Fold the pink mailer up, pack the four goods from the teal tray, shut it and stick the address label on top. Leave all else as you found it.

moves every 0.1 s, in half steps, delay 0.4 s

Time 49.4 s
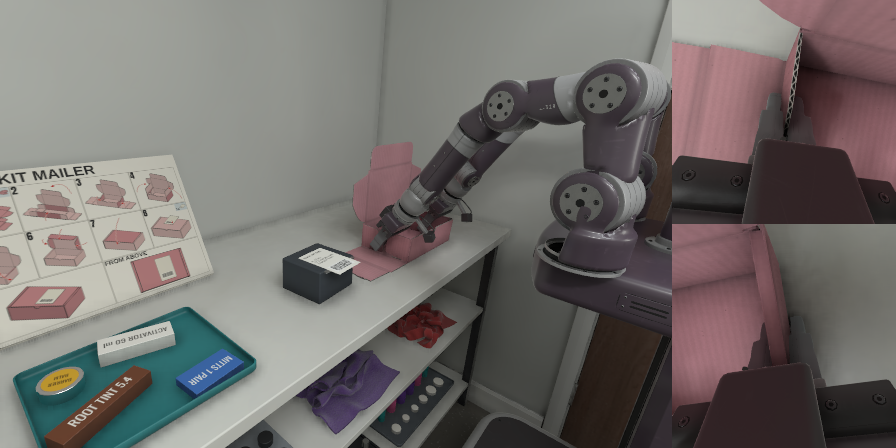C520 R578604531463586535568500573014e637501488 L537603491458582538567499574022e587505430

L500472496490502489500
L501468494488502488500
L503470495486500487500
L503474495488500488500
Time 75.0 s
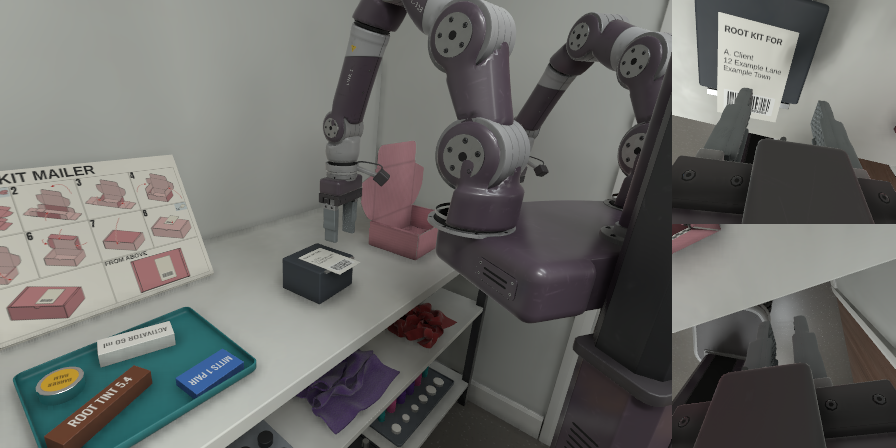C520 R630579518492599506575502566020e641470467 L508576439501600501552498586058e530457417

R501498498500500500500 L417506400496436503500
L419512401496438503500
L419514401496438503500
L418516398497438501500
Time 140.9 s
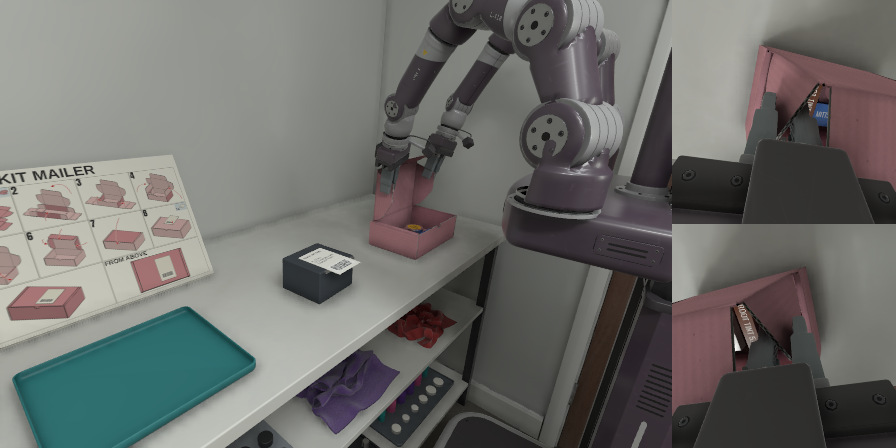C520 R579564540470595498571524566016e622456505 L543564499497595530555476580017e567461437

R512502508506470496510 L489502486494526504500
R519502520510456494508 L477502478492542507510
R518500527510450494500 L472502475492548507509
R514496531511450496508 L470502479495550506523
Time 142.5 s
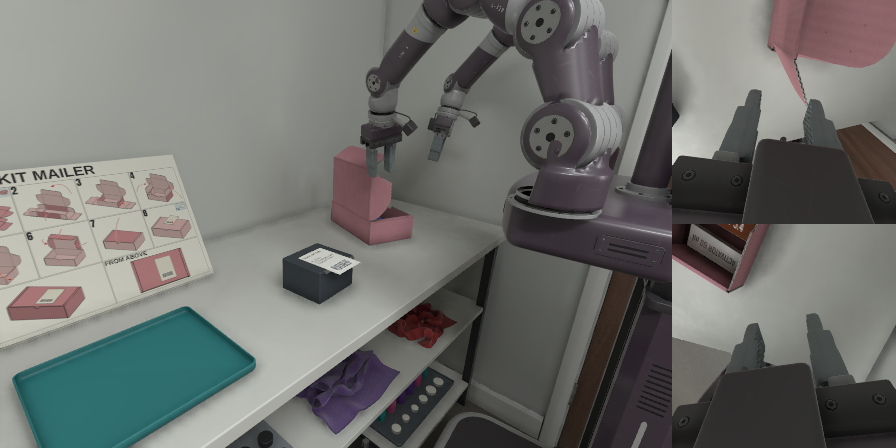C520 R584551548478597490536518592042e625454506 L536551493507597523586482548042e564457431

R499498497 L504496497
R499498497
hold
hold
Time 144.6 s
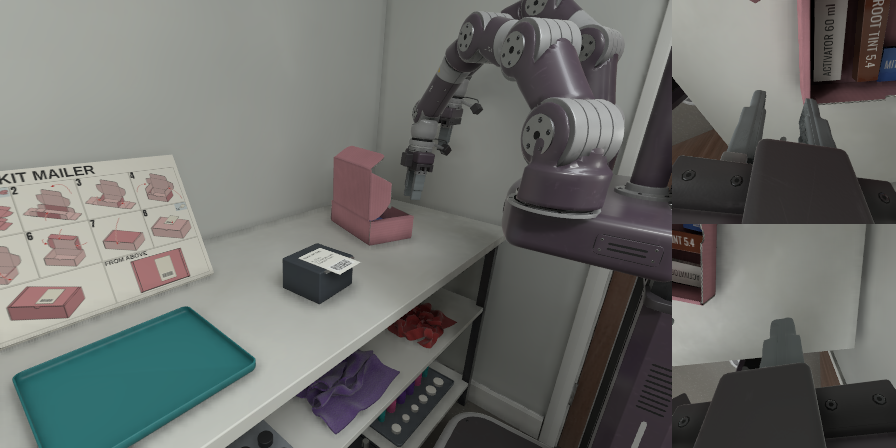C520 R591543553493600505563500578000e627449500 L561574509492600497472501596034e578476456

L498498495502500501500
hold
hold
hold
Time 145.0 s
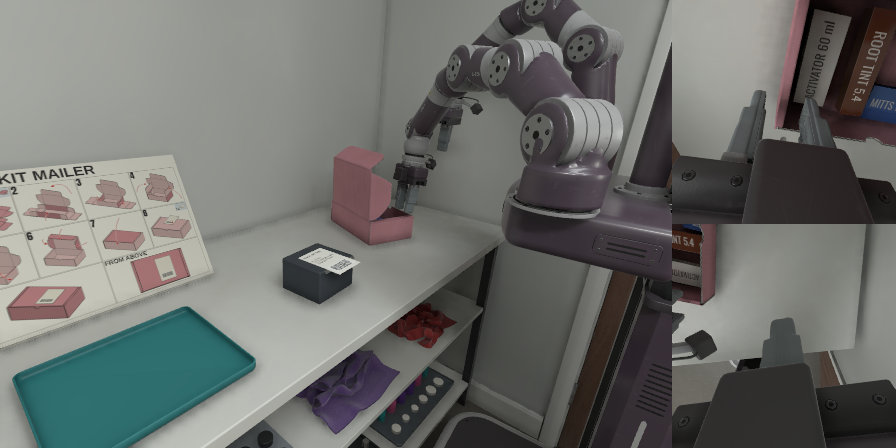C520 R591543553493600505563500578000e627449500 L558583515489599493453501588034e576487462

R499498497 L500498500
hold
L499498497
L499498497
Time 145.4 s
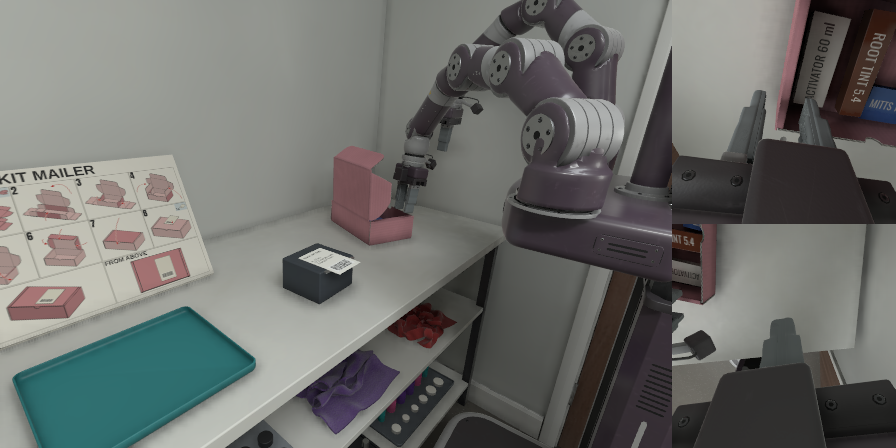C520 R591543553493600505563500578000e627449500 L558583514489599494453500588034e576487462

hold
hold
L498530499500500500497
L497562501500500500496
L497564501
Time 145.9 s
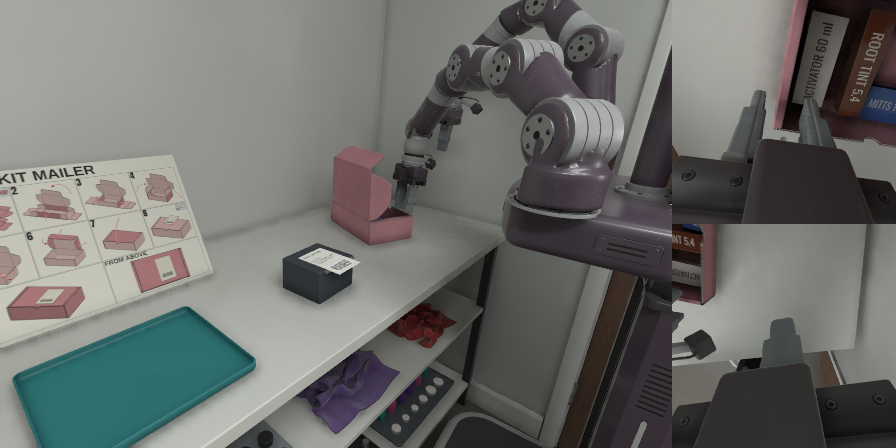C520 R591543553493600505563500578000e627449500 L558583515489599494453500588034e576487462

L498550499
L499526497
L501506498
hold
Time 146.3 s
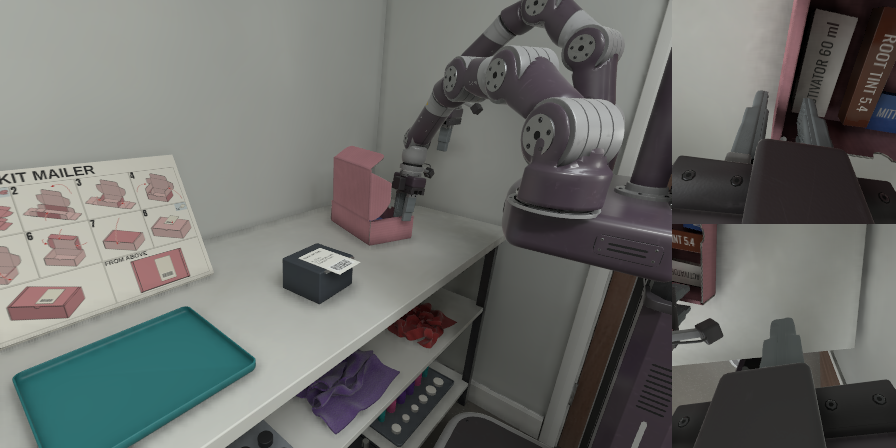C520 R591543553493600505563500578000e627449500 L557592515489599493453501588030e576493463

L501498498502500501482
hold
hold
hold
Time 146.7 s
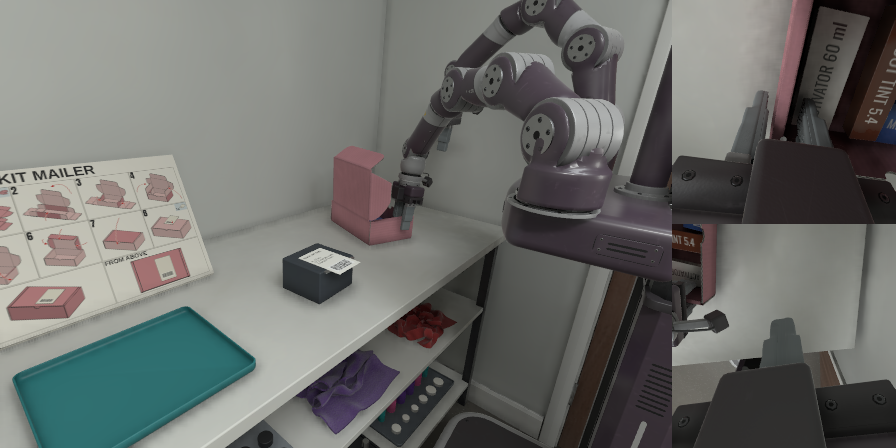C520 R591543553493600505563500578000e627449500 L557597515489599494453500588030e575498465

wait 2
L500498496500502500500
L499496488500506500500
L498496481500512500500
L498496472500518500500
L497496465500524500500
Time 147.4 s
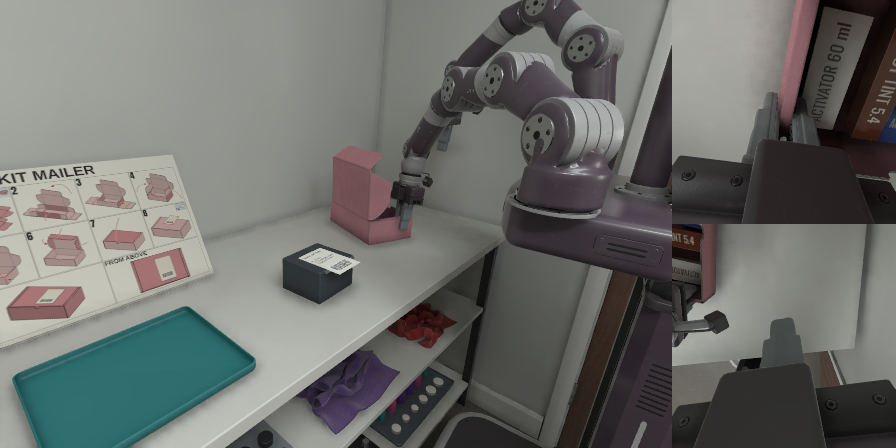C520 R591543553493600505563500578000e627449500 L557597515489599494453500588014e575498465

L494496457498528499500
L493496454498530499500
L490498455500530500500
L490498457500532500500
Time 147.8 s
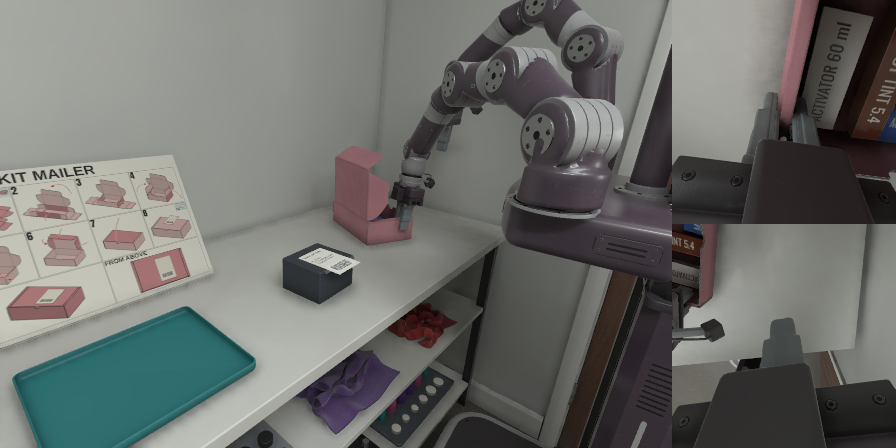C520 R591543553493600505563500578000e627449500 L557597512488599495461500592014e575495463

L490496457500532500500
L489496459500532500500
L487498463498532499500
L486498464498532499500
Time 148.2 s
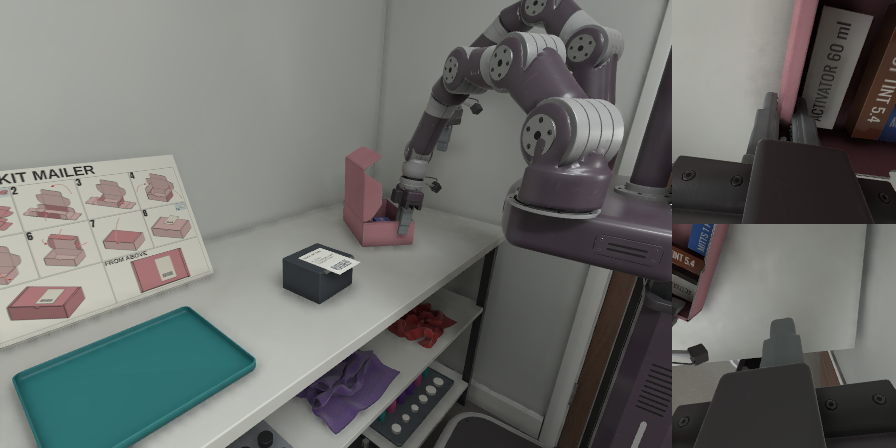C520 R591543553493600505563500578000e627449500 L555597503488599498483500599014e574488459

L485498466499532502500
L484496468499532502500
L487496472498530499500
L486498473500530500500
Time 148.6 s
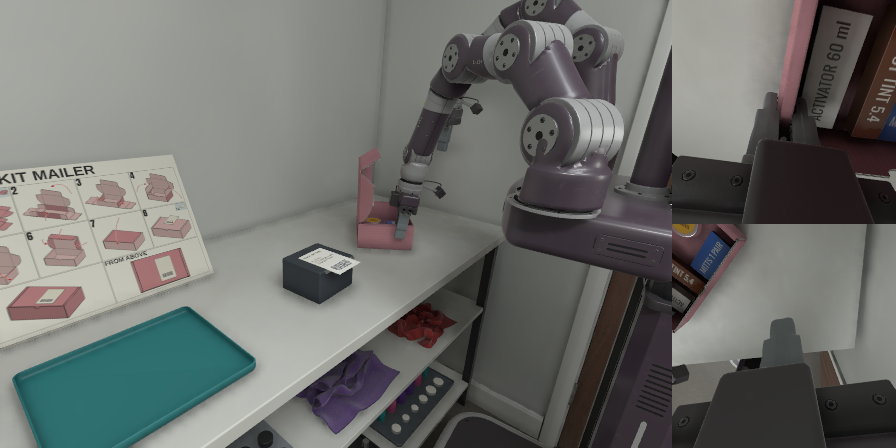C520 R591543553493600505563500578000e627449500 L552597495488599502509499600014e571483455

L484498477500532500500
L484498477500530500500
L487498480500528500500
L490498484500526500500
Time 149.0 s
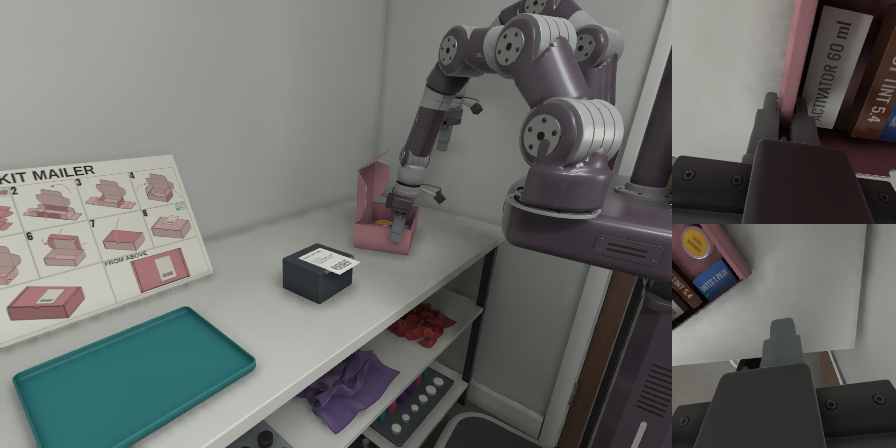C520 R591543553493600505563500578000e627449500 L549597488489599504533500594014e568480452

L494498488499520502500
L495498493499512502500
L498498495500506500500
hold
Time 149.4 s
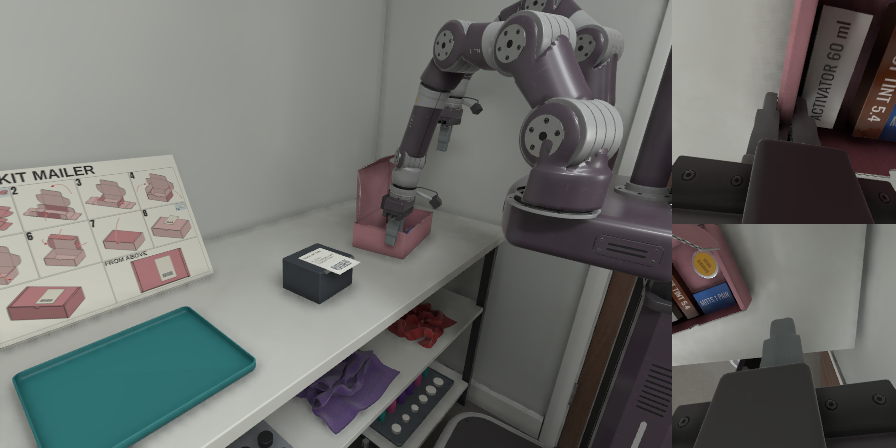C520 R591543553493600505563500578000e627449500 L546597484490599507554499584014e565479449

hold
hold
hold
hold
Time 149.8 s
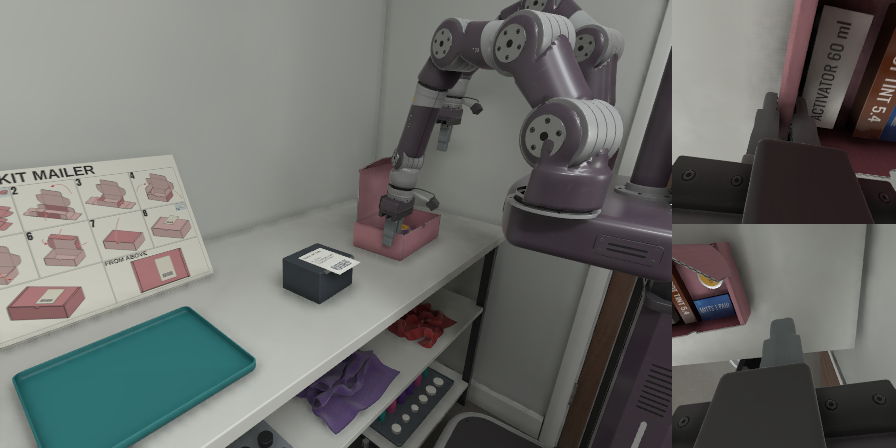C520 R591543553493600505563500578000e627449500 L544597482490599508563500578014e564478448

hold
L502498496
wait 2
R484526464505500503500
R467554431510500507500
R461558415511500510500
R464556409506500510500
R466558410
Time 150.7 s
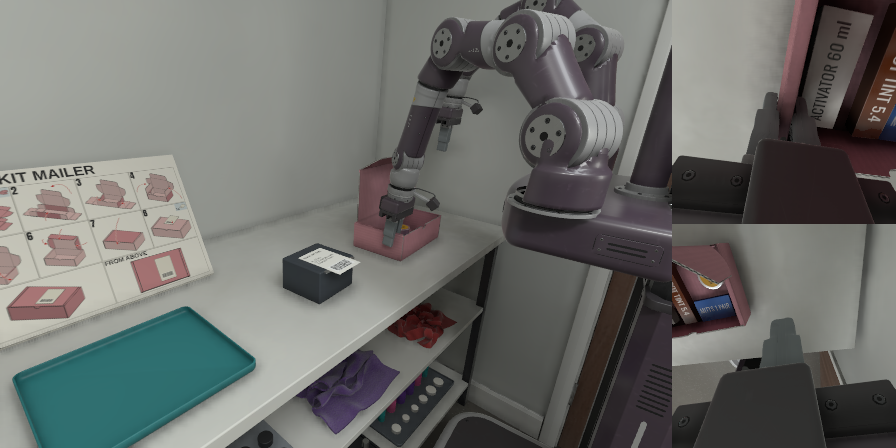C520 R591544552493600506563500578000e627449500 L545597482490599508563500578014e564478448

R466562415498498504500
R463566420496498500500
R461572424493498497500
R463582438492498494500
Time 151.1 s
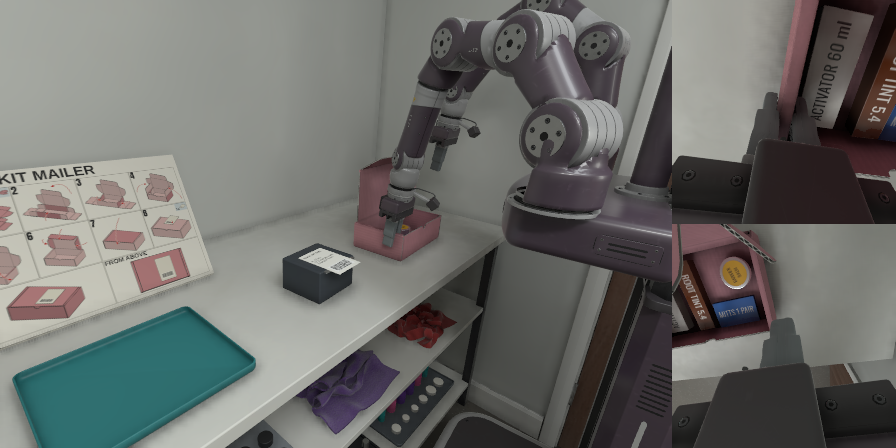C520 R582558534487598512563499578000e624450494 L545597482490599508563500578014e564478448

R468588456491498491500
R482578473494500495500
R494562488
R502556496
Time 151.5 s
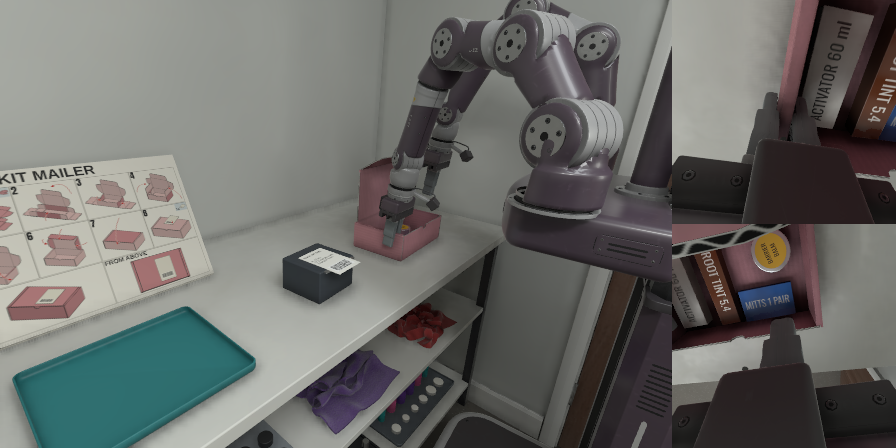C520 R574573518489599509562500578000e613456491 L545597482490599508563500578014e564478448

R504552497
R501530498
hold
hold
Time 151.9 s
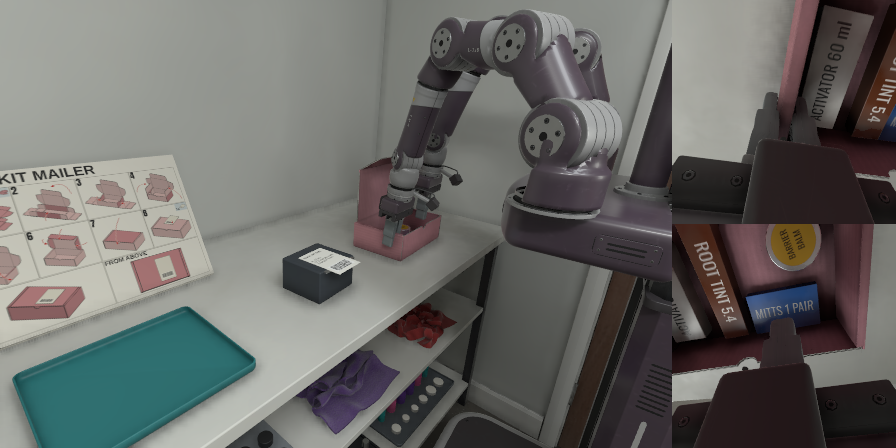C520 R571590513494600505562500579000e601468494 L544597482490599508563500578014e564478448

hold
R502518496496502494500
R505536494492502489500
R504534495
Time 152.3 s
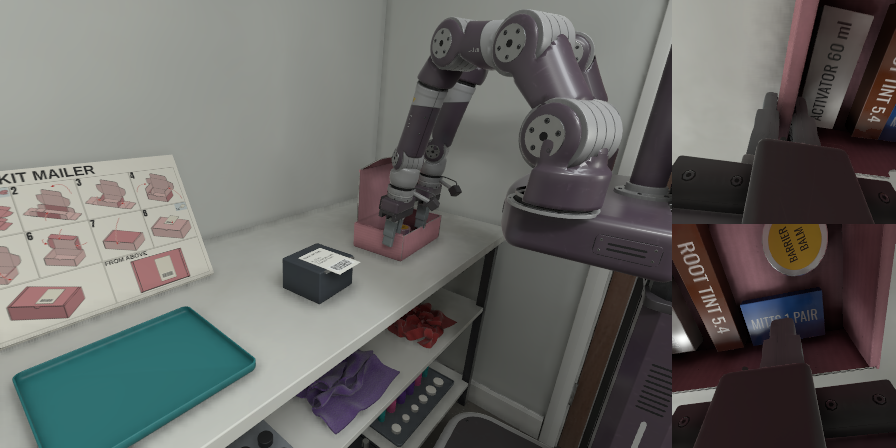C520 R571595513493600505562500579000e598474496 L545597482490599508563500578014e564478448

R503520499
R503508499
R502502496
hold
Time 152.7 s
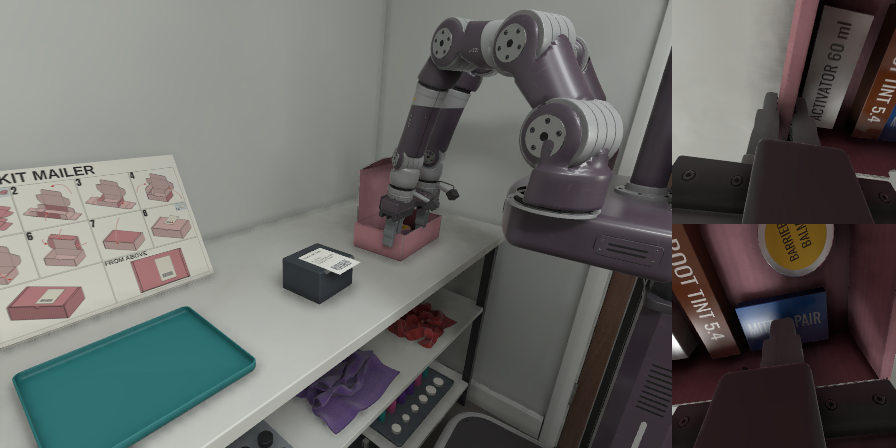C520 R571600513498600501563500578000e596478497 L545597482490599508563500578014e564478448

hold
hold
R501502498
R496502503
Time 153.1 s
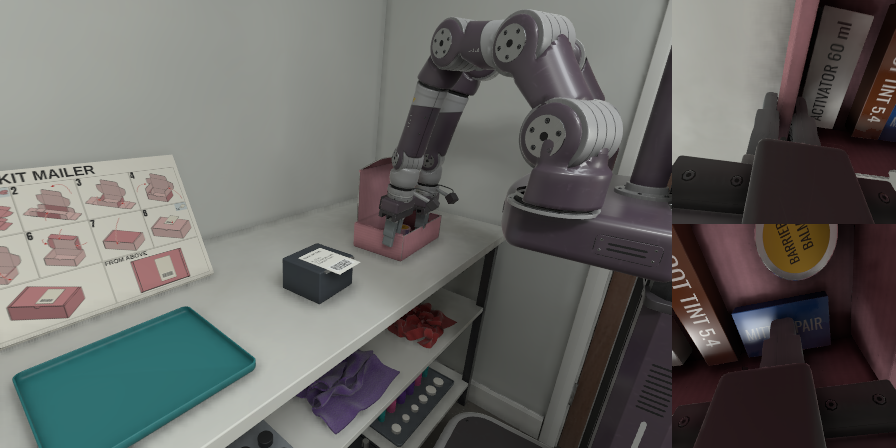C520 R571602513498600502563500578000e595480498 L545597482490599508563500578014e564478448

R490502506
R486502511
R485500513502502501510
R490484506502502501506
R496468498500500500535
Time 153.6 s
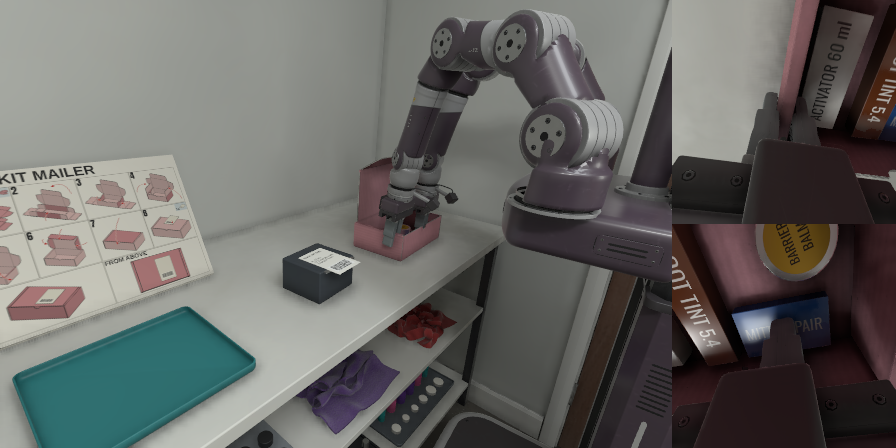C520 R571602513498600501563500578000e595480498 L545597482490599508563500578014e564478448

R498470490 L503498499500502500500
R496484485500500500540
R493492479500500500539
R491494478
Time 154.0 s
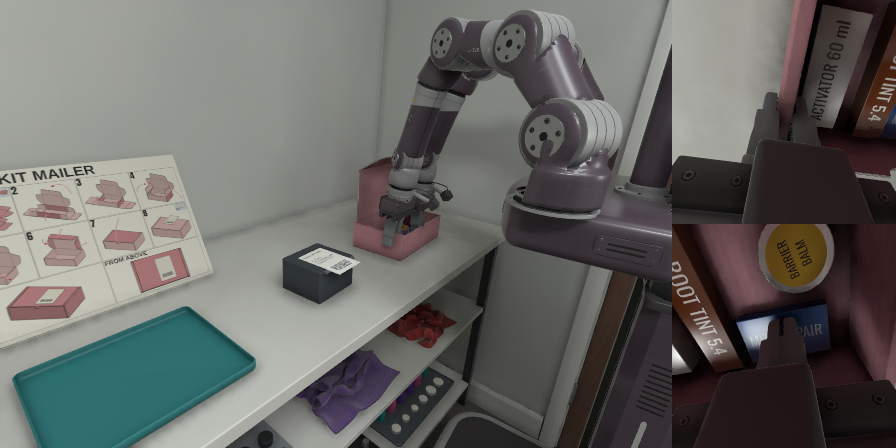C520 R568600515498600502563500578002e594480499 L544597482490599508563500578014e564478448

R494496484
hold
hold
hold
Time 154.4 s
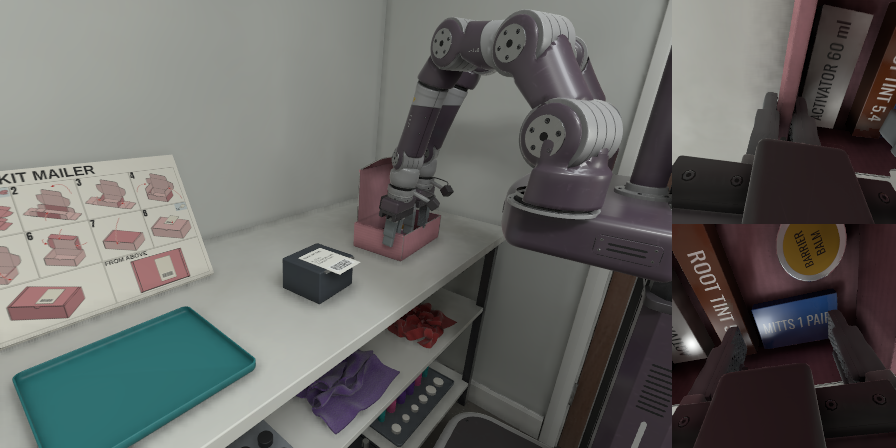C520 R567597511498600502563500578079e595477496 L545597482490599508563500578014e564478448

hold
hold
hold
R502498501
hold
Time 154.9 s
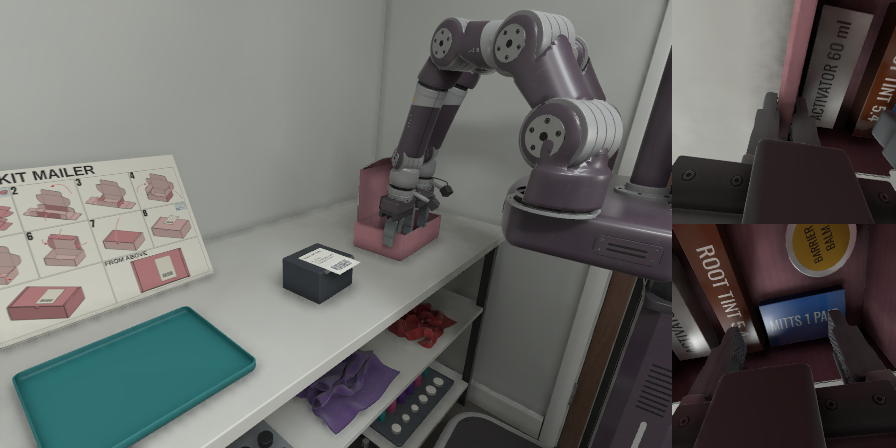C520 R566597510498600501563500578079e594477495 L545597482490599508563500578014e564478448

R501498498
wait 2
R501506498
R501514498
R501514498
R501510498
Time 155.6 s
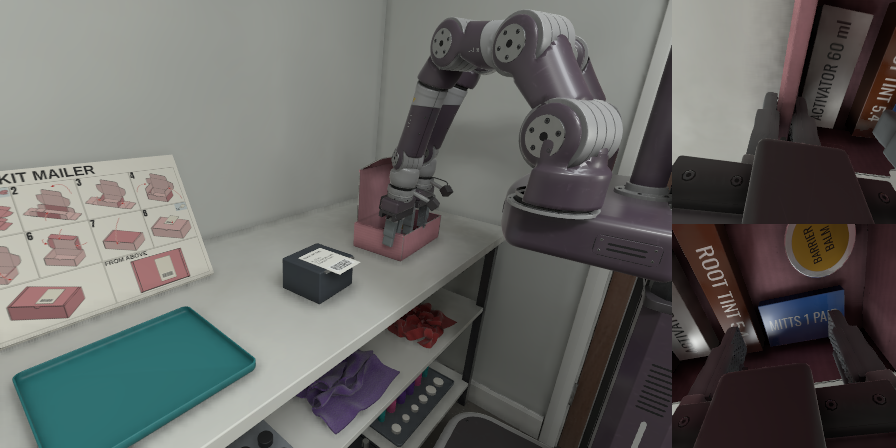C520 R566597510498600501563500578079e594477495 L545597482490599508563500578014e564478448

R503504499
hold
hold
R503502499
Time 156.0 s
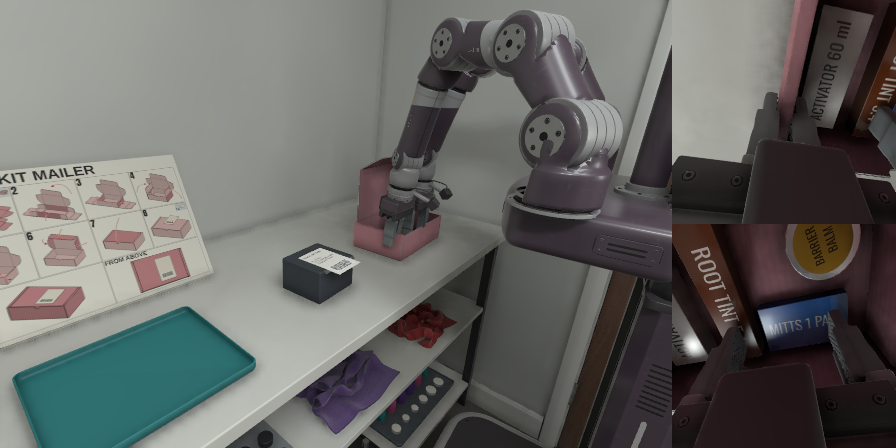C520 R566599510498600501563500578079e593479495 L545597482490599508563500578014e564478448

R500502500
R496502503
R492502507502500501500
R489502510
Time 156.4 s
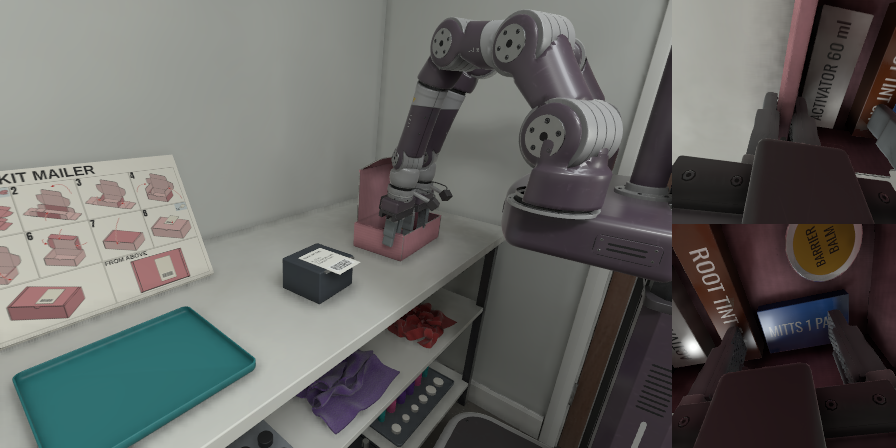C520 R566600510498600501563500578080e593479496 L545597482490599508563500578014e564478448

R492500507
R496488505
R501472503503500499483
R512456503502500501500
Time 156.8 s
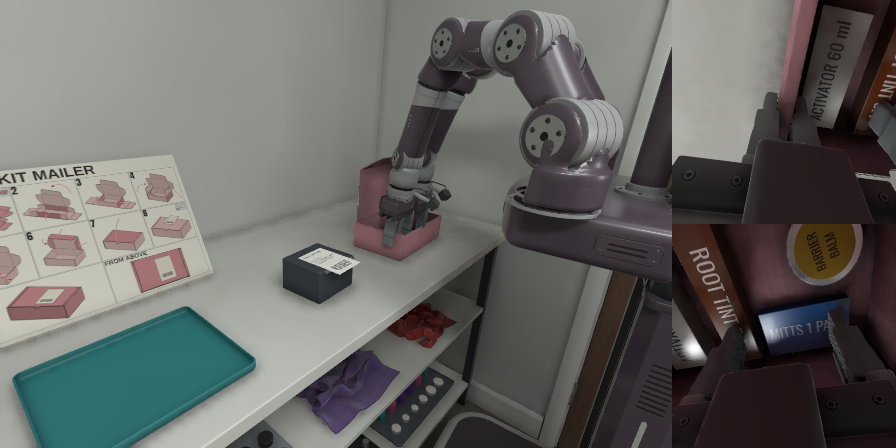C520 R566600511498600501563501578079e593480496 L545597482490599508563500578014e564478448

R522444509503500504468
R536438513
R540438515502500501500
R527460509
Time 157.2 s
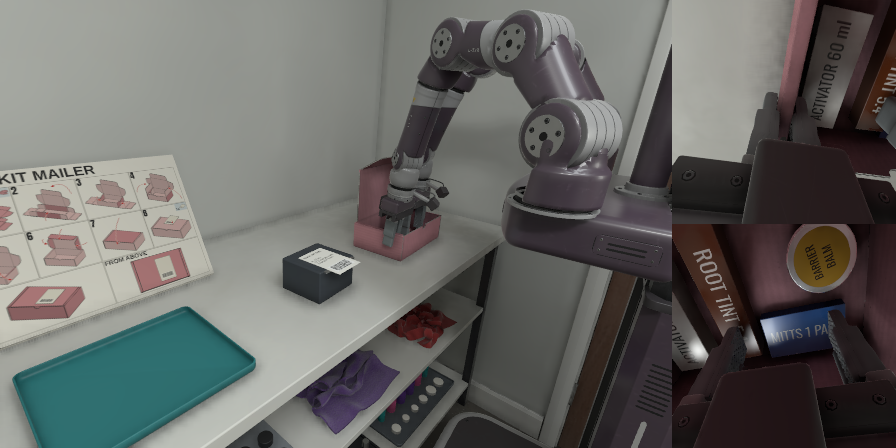C520 R565597512498600501563500578077e594478496 L545597482490599508563500578014e564478448

hold
hold
hold
R497532492499500497488
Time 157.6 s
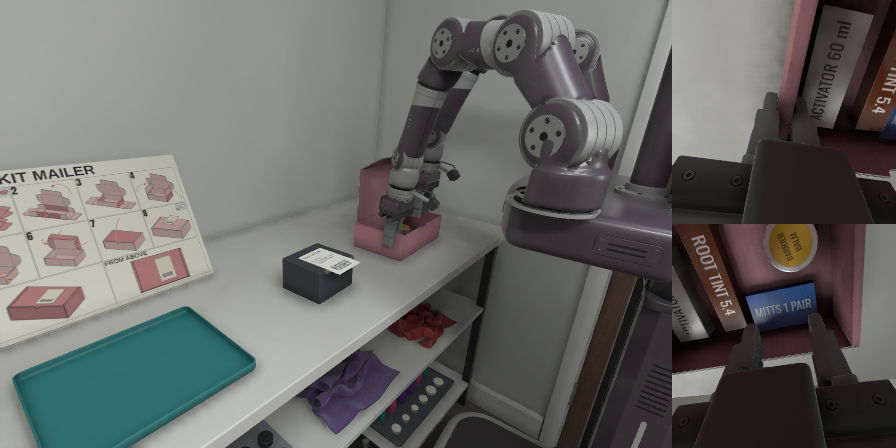C520 R571584515496600503563501578045e602466495 L545597482491599508563500578014e564478448

R495564487499498497485
R496568489498498499500
R499556493498500499500
R502544496
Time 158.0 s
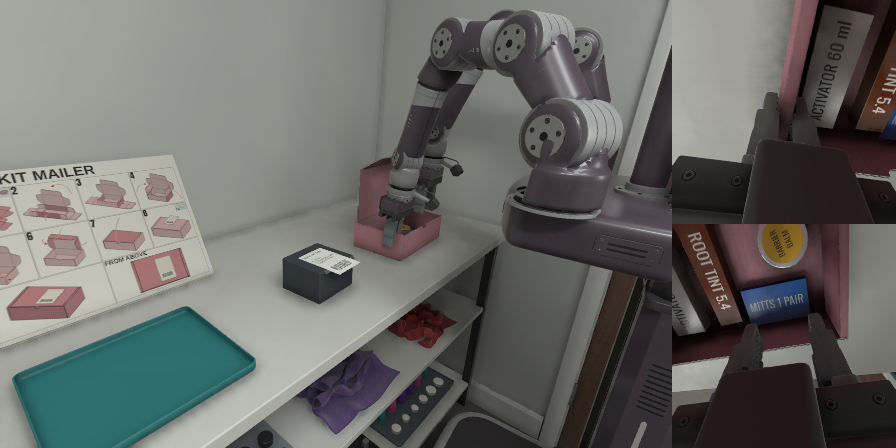C520 R572583515496600503563500578045e604465495 L545597482491599508563500578014e564478448

R502536496
R501524498
R501514498
hold
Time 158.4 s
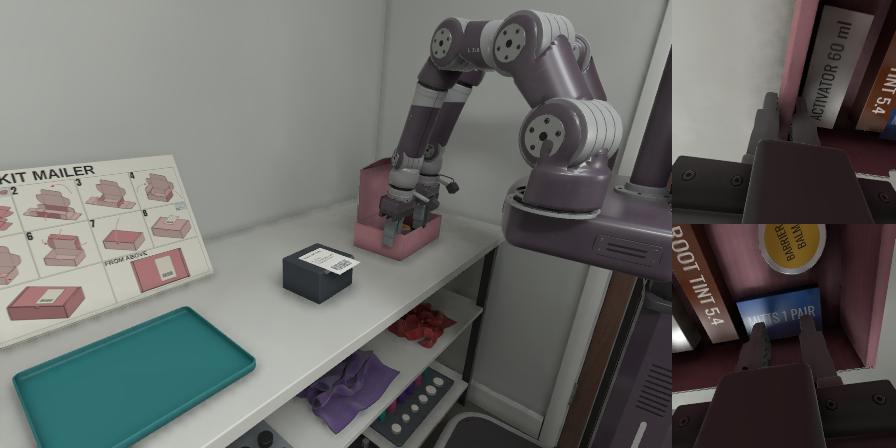C520 R571597514498600501562500578030e597476498 L545597482490599508563500578014e564478448

R501506498
hold
hold
R496506505
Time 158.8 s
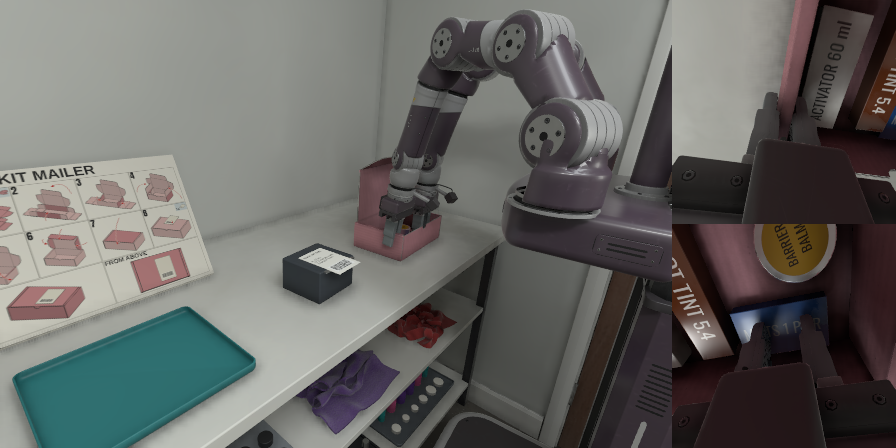C520 R571602513498600501562500578030e595481499 L545597482490599508563500578014e564478448

R489506508
R485506513
R486506511
hold
R496504505
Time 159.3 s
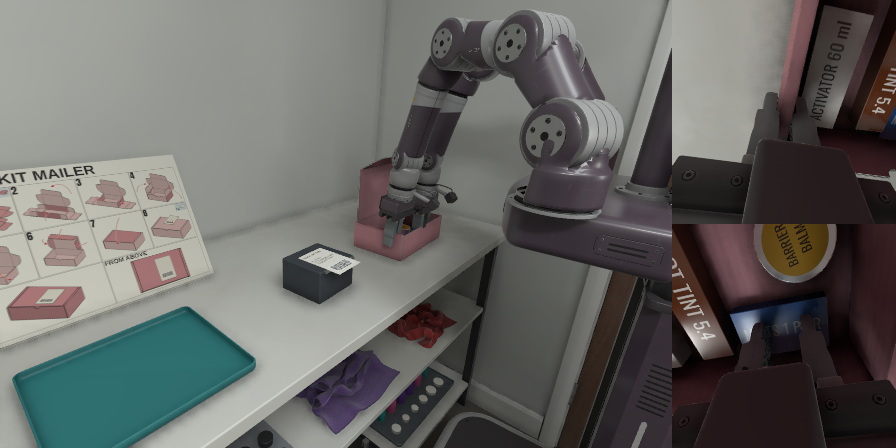C520 R571602513499600501562500578030e594481499 L545597482490599508563500578014e564478449

R496490503
R498474504
R510452503503500504500
R519436507503500504504
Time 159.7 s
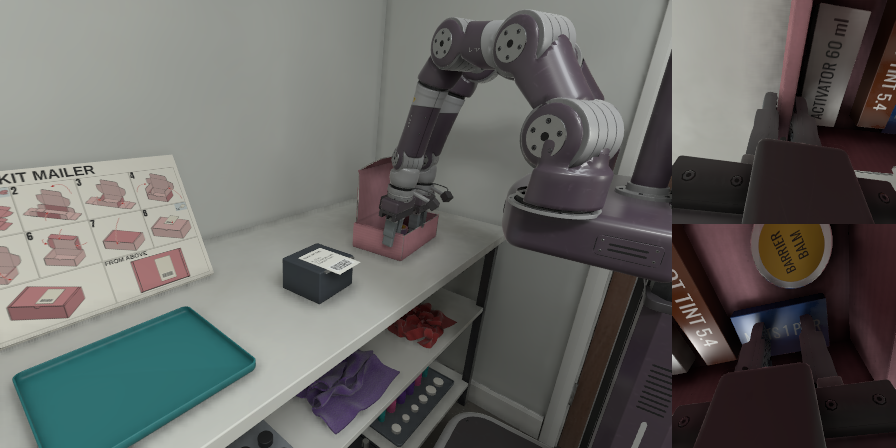C520 R569602515499600501562500578030e594482500 L545597482490599508563500578014e564478448

R528426511
R531428513502500501500
R521454508502500501500
hold
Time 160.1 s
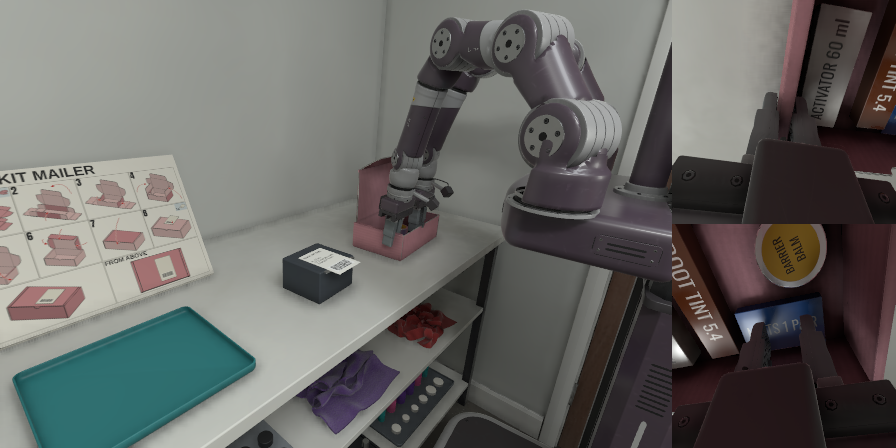C520 R569597516497600502562500578030e596477499 L544597482491599508563500578014e564478448

hold
hold
R503498499
hold
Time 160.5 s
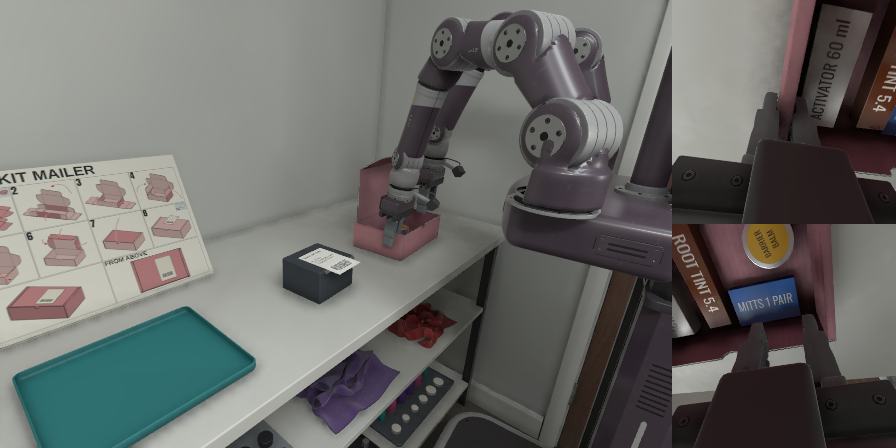C520 R574584519495600503562500578034e605466497 L545597482491599508563500578014e564478448

hold
R501498498
hold
R504498502
